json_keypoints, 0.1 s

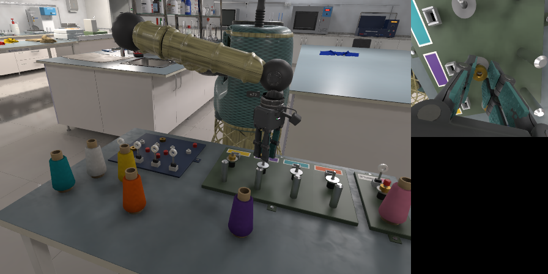R 661 29 87, 0 0 -100, 74 -67 0, 20. Camera 1363 -63 455, -90 -12 -43, -14 99 3
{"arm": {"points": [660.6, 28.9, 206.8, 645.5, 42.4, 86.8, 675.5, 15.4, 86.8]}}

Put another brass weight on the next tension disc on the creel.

{"arm": {"points": [660.6, 28.8, 197.6, 649.5, 38.8, 77.5, 671.9, 18.6, 77.6]}}
